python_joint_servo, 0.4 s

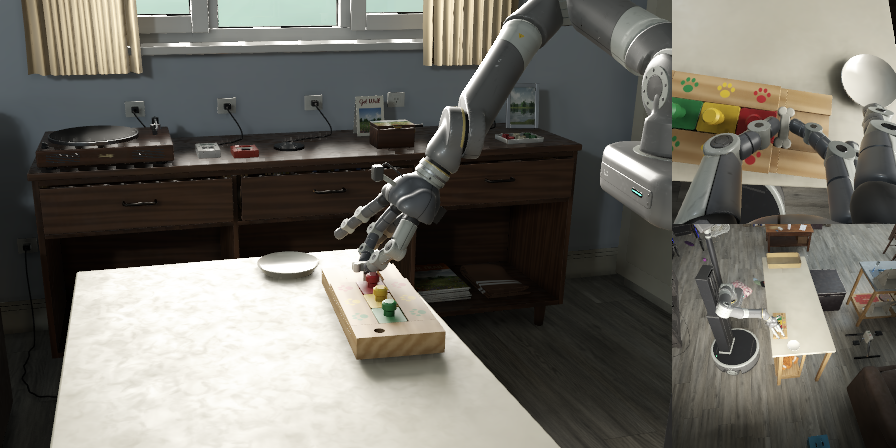R joints 81 67 62 135 54 -37 -13, 549 -110 73, 57 11 -81, 22 -97 2, 10, tips 0 -17 175, 30 108 170, 0 16 178, -30 100 173. Torso joints 779. Base. Camera 676 1216 563, -5 -95 -30, -100 5 0
arm.servo_j([1.417, 1.170, 1.075, 2.355, 0.946, -0.641, -0.221])
arm.gripper.move(0.010)
arm.move_thumb(0.000, -0.017, 0.175)
arm.move_index(0.030, 0.108, 0.170)
arm.move_middle(0.000, 0.016, 0.178)
arm.move_ring(-0.030, 0.100, 0.173)
torso.move(0.779)
base.move(0.000, 0.000, 0.000)

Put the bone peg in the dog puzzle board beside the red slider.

arm.servo_j([1.416, 1.177, 1.069, 2.352, 0.937, -0.642, -0.221])
arm.gripper.move(0.000)
arm.move_thumb(0.000, -0.016, 0.175)
arm.move_index(0.030, 0.109, 0.170)
arm.move_middle(0.000, 0.015, 0.178)
